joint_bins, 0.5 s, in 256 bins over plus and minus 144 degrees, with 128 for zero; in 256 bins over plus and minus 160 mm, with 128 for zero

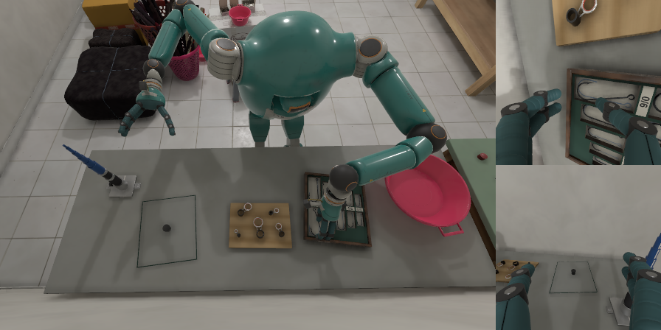R joints -56 27 66 144 156 -14 8, 266 -501 985, 99 -6 -14, -4 -99 12, 126, tips 0 -75 146, 12 74 147, -12 74 147. L joints 103 45 -67 99 62 -83 65, 586 30 802, 37 -9 -92, -90 19 -38, 50, tips 0 34 146, 12 -33 146, -12 -33 147. Torso joints 355. Base. Camera 700 -221 1567, -43 4 -90, 10 99 -1

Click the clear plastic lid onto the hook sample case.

128 128 128 128 128 128 128 255 128 128 128 128 128 128 128 128 128 126 127 127 128 126 129 129 102 128 128 128 128 128 128 128 128 128 128 128 128 128
